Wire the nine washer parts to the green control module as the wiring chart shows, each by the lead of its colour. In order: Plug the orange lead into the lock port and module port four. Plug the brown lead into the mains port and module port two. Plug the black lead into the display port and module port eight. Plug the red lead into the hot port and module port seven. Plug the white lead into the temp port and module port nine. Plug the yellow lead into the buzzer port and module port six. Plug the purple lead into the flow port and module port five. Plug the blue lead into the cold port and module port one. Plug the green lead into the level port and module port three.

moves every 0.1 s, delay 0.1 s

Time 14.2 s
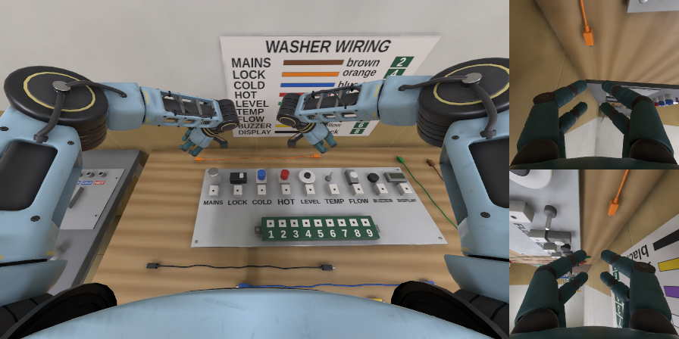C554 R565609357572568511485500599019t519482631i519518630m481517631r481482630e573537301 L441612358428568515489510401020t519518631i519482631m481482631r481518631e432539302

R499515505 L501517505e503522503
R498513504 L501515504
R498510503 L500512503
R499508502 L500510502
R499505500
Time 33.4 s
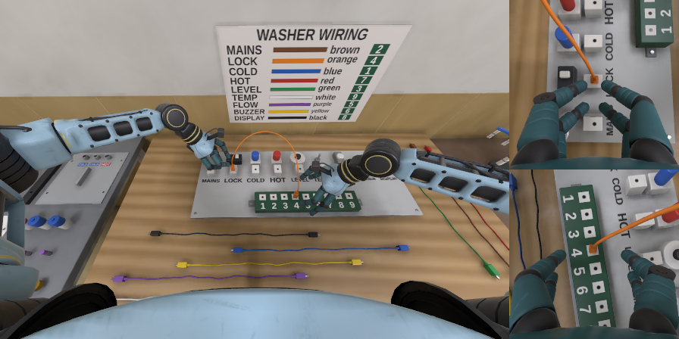C554 R544616314463593509511495599075t519454631i519546631m481557631r481436631e622551263 L471615344538592502500502400018t519517631i519483631m481484631r481516630e399545290

R519459502495492469500m500490500r500508500 L479459499498499532500
R522454501496493475500r500509500 L476454499499499526500e519466505
R521450500497495484500t499500500m500496500r500509500 L478450498499500516500e509470498
R518448499r500510500 L482447497499500508500
R511449498 L488448498
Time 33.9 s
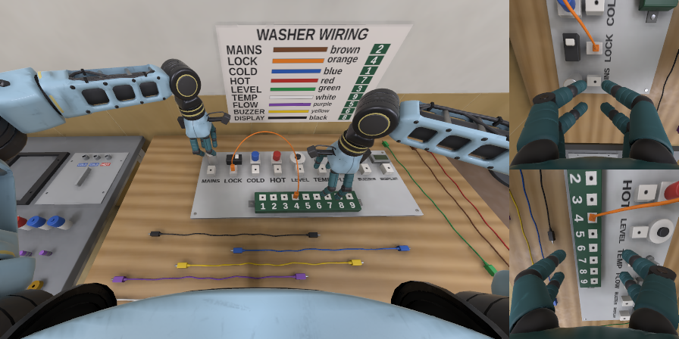C554 R554597315498600501500499600076t519454631i519546631m481546631r481448631e618543270 L462596344502600501501501400019t519517631i519482631m481483631r481518631e405531290

R505453498e497482500 L494453498
R501467499e497488502 L498468499
Re496491503
L500494499
L500498499
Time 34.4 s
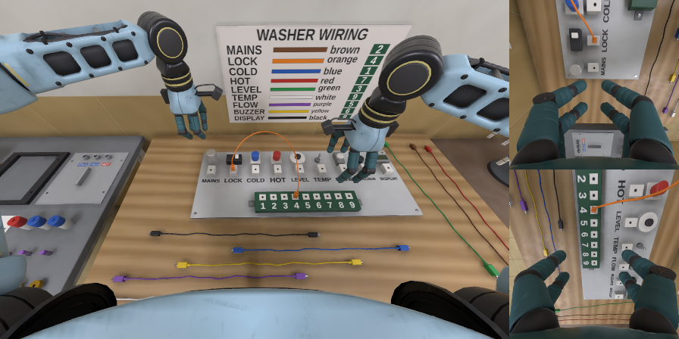C554 R556582315500600500499500600076t518454631i519546631m481546631r481454631e617538270 L459582344501600500501500400019t519517631i519482631m481483631r481518631e405526289

hold
hold
B501498498
B504492490
B508483480
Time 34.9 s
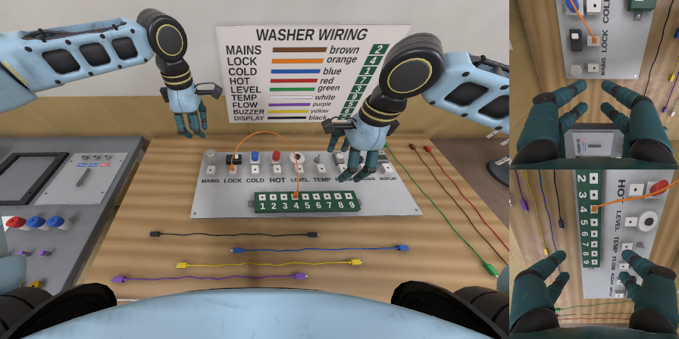C554 R556582315500600500499500600076t518454631i519546631m481546631r481454631e619538271 L460581344501600500501500400019t519517631i519482631m481483631r481518631e406526290

B511474470
B514466460
B517458451
B520452443
B522447437
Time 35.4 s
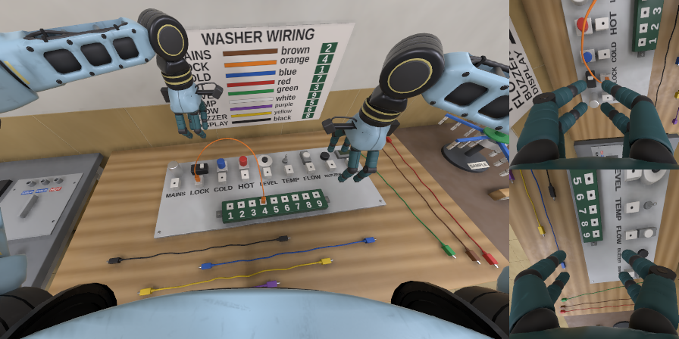C554 R556582315500600500499500600076t518454631i519546631m481546631r481454631e618538270 L460581344501600500501500400019t519517631i519482631m481483631r481518631e406526289

B523442433
B524439429
B525437427
B525437426
R501499498 B524438427
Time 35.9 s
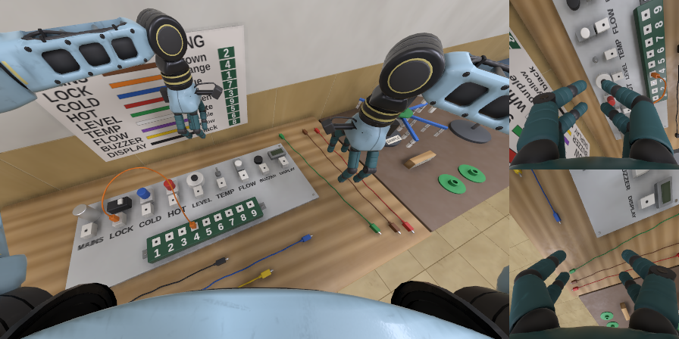C554 R556582315500600500499500600076t518454631i519546631m481546631r481454631e617538269 L459581343500600500501500400019t519517631i519482631m481483631r481518631e405526289

B523440430
B523444435
B521449441
B518455448
B516462456
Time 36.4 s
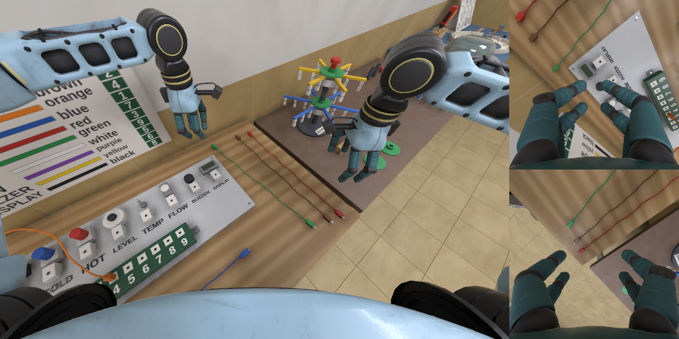C554 R556582314500600500499500600076t518454631i519546631m481546631r481454631e617538269 L459581343500600499501499400019t519517631i519482631m481483631r481518631e404526288

B513470464
B509479474
B505488485
hold
hold
